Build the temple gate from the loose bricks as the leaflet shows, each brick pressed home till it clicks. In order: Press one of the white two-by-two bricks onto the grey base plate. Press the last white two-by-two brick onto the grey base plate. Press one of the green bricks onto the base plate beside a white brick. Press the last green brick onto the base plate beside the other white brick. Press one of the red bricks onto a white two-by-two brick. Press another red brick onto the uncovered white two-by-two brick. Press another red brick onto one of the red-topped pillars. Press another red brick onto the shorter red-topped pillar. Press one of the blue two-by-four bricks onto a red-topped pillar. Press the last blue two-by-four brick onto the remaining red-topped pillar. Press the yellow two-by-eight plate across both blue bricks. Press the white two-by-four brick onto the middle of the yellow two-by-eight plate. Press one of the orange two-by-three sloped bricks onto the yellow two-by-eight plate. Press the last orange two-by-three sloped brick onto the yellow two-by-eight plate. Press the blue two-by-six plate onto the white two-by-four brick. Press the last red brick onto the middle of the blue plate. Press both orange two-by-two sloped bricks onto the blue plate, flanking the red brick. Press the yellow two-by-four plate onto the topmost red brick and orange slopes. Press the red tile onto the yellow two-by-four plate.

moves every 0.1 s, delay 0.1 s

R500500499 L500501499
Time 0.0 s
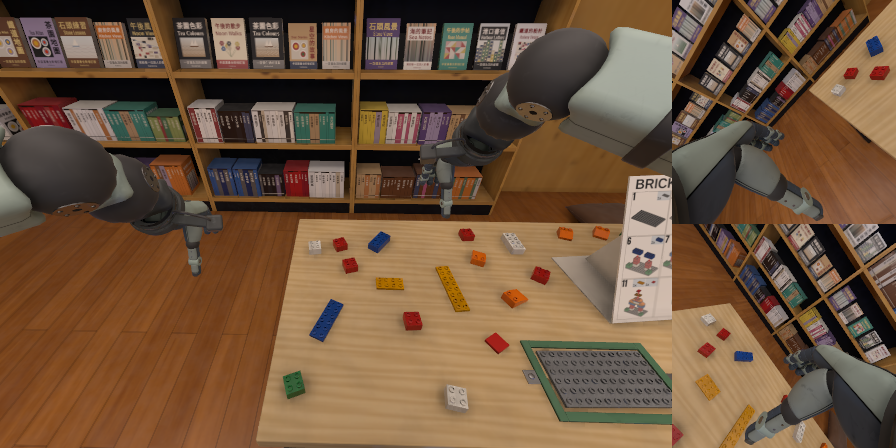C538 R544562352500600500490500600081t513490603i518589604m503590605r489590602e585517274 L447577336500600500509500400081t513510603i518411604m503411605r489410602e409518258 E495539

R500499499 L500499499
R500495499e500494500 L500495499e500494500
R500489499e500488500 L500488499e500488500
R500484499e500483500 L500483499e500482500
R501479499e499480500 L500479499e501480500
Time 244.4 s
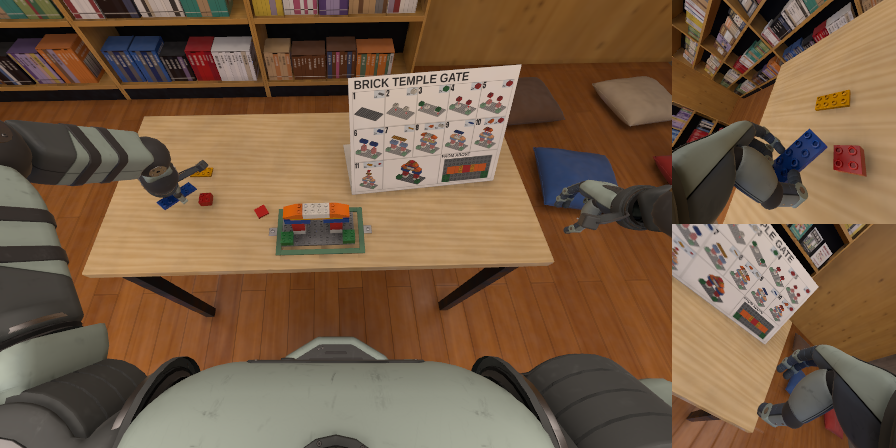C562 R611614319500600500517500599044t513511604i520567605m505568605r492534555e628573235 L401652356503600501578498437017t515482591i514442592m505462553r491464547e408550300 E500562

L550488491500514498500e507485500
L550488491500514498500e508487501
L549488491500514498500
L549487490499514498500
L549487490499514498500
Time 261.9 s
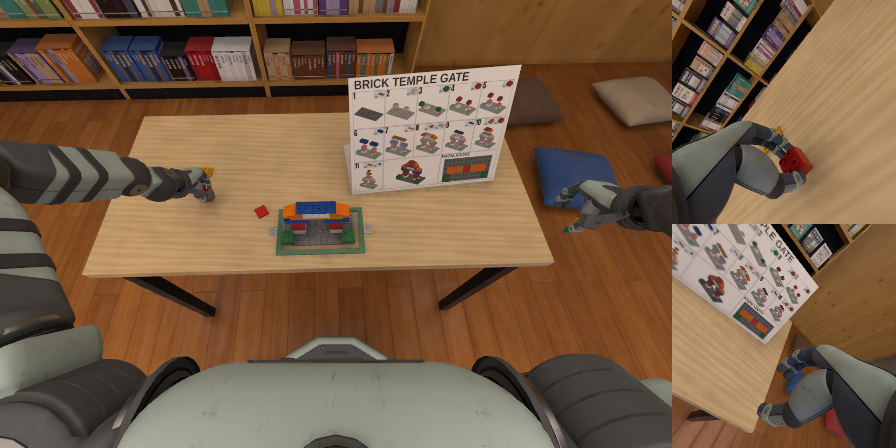C562 R611614319500600500517500599044t513511604i520567605m505568605r492534555e628573235 L416655361500600500508500400026t513480604i520441605m505441605r492465548e402551295 E500562

L547479487r500499499
L547480486500501500500
L547481486500502500500
L548481486
L548481486499501500500
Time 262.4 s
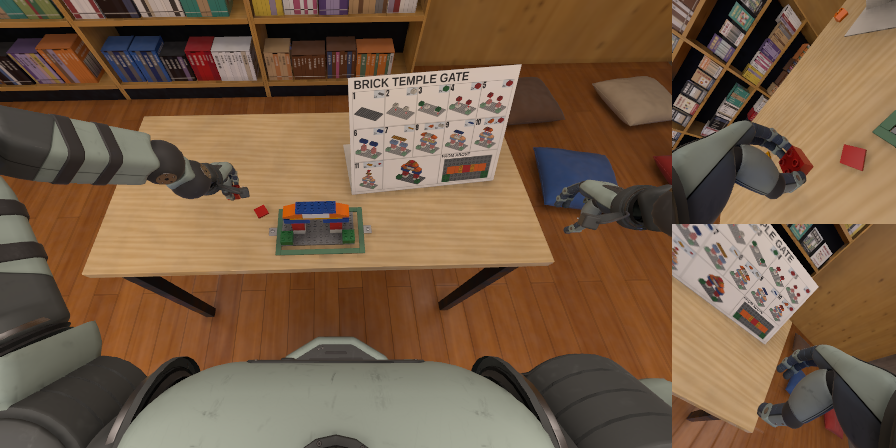C562 R611614319500600500517500599044t513511604i520567605m505568605r492534555e628573235 L440643354500600501506501400026t513480604i520441605m505441605r492464547e410540298 E500562

L547481486499502500500
L547481487e531486507
L547481486500501500500
L547481486500501500500
L547482486500502500500
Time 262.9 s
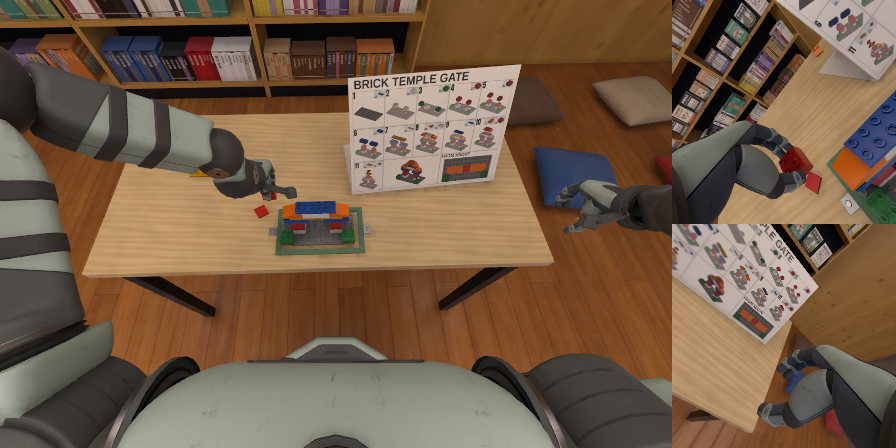C562 R611614319500600500517500599044t513511604i520567605m505568605r492534555e628573235 L466632347500600500504500400026t513480604i520441605m505441605r492464547e427531302 E500562

L546487486
L544494487
L533504490
L517514495500501500500
L505515498
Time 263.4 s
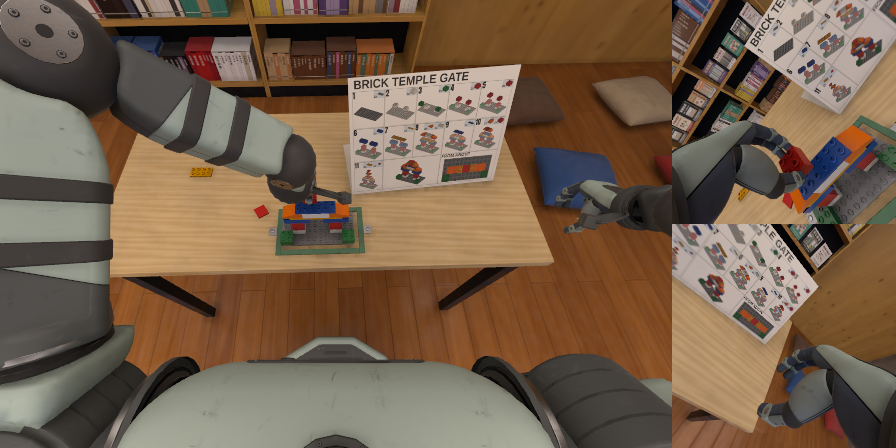C562 R611614319500600500517500599044t513511604i520567605m505568605r492534555e628573235 L488627340499600500502500400026t513480604i520441605m505441605r492464547e448527303 E500562

hold
L499502499
hold
hold
hold
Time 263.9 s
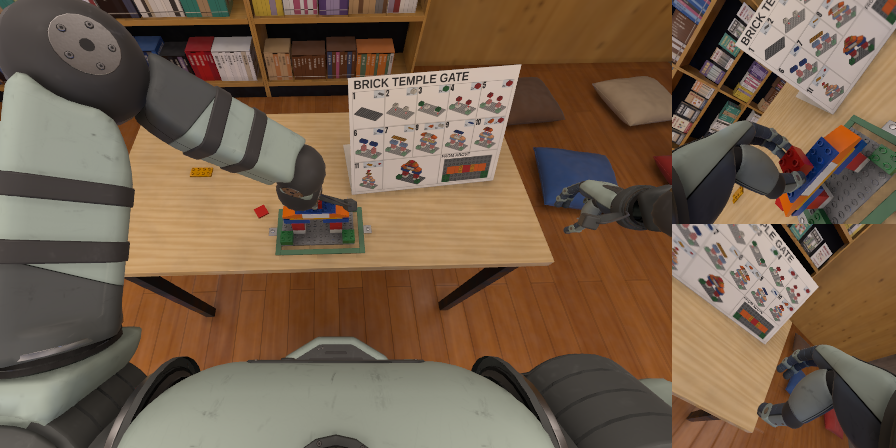C562 R611614319500600500517500599044t513511604i520567605m505568605r492534555e628573235 L490631340499600500501500400026t513480604i520441605m505441605r492464547e451530304 E500562

L499505499501500499500t503472490i498515496m500515494r500499500
L499509498502501500500t503472489i498516495
L500508497
L501505499t503471489
L499503501
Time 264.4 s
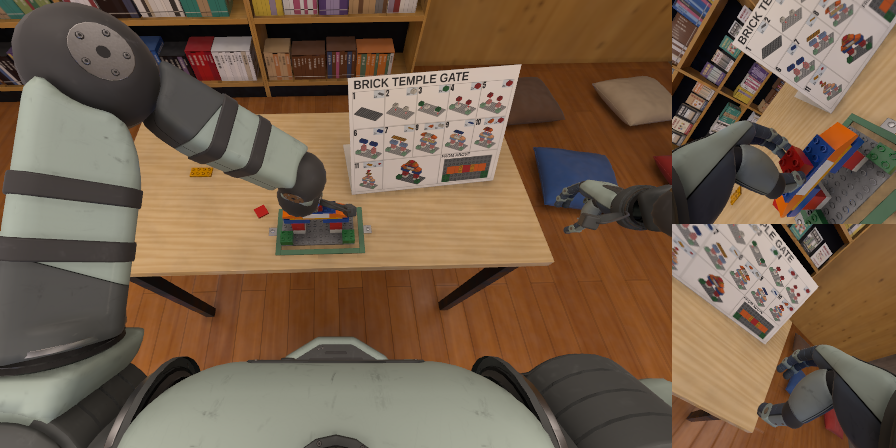C562 R611614319500600500517500599044t513511604i520567605m505568605r492534555e628573235 L490634339499600501500501400026t513480604i519441605m505442605r491463547e452532305 E500562

L497502502
L496502500
L496502497
L498502496
L501502496
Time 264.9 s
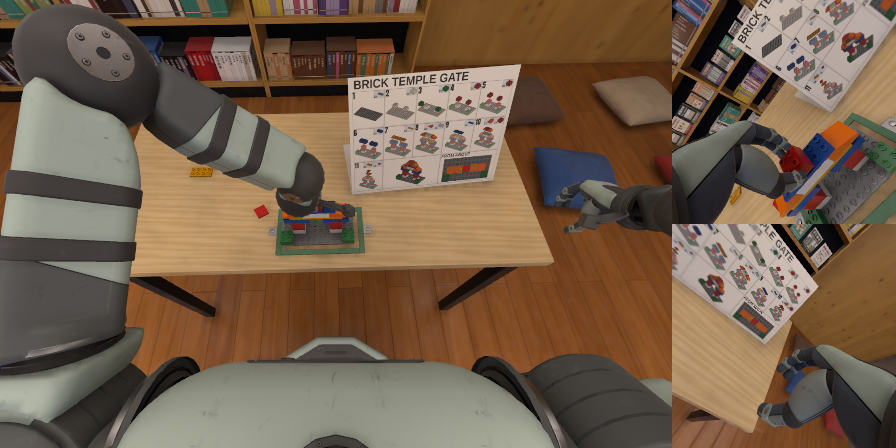C562 R611614319500600500517500599044t513511604i520567605m505568605r492534555e628573235 L490634339500600501500501400026t514480604i519441605m505442605r491463547e451532305 E500562

L502502498
L502501500
L500501502
L498502502
L497502500
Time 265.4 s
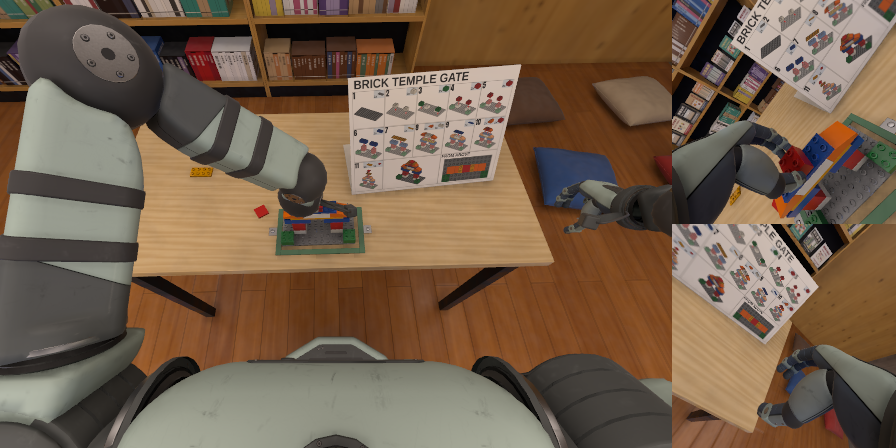C562 R611614319500600500517500599044t513511604i520567605m505568605r492534555e628573235 L490634340499600501500501400026t513480604i519441605m505442605r491463547e452532305 E500562

L497502498
L498503498
L499504498
L499506498
L499507498
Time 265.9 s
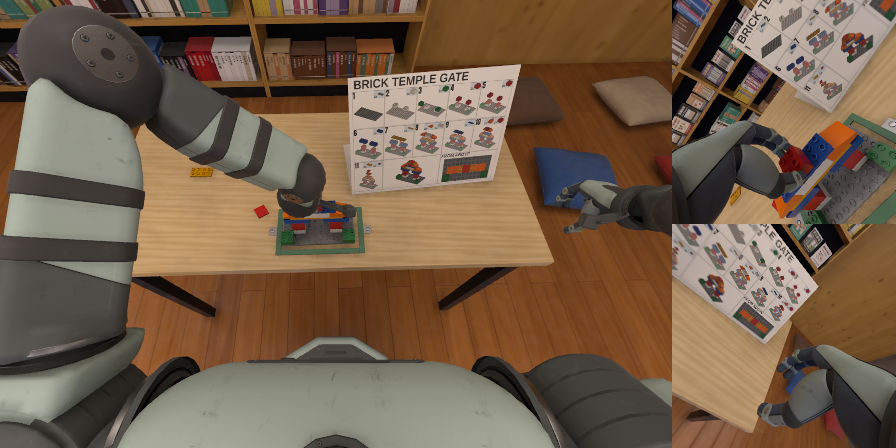C562 R611614319500600500517500599044t513511604i520567605m505568605r492534555e628573235 L490634340499600502500502400026t513480604i519441605m505442605r491463547e452532306 E500562

L499509498
L499510498
L499509498
L499510498
hold
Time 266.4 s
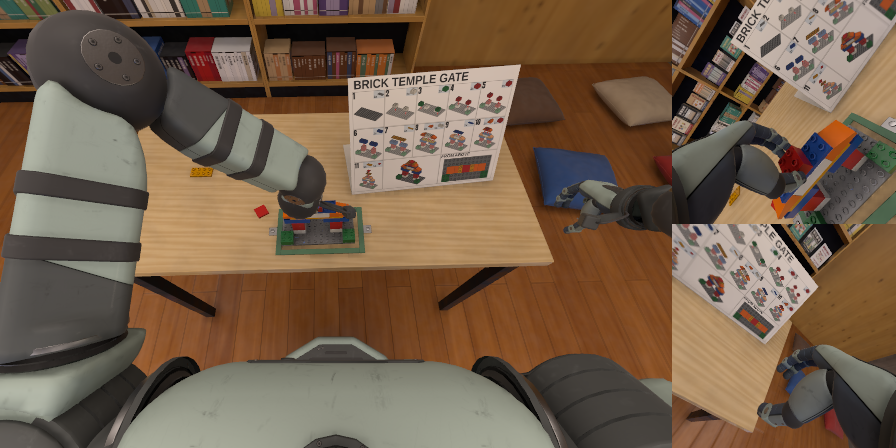C561 R611614319500600500517500599044t513511604i520567605m505568605r492534555e628573235 L490635340500600502501502400025t513480604i519442605m505442605r491463547e452533306 E500562

hold
L499507498
L499505498
L499505498
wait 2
L499504498t501485496i500508498m500507498
L499503498t500501500i500501500m500501500
L499502498i500499500m500499500
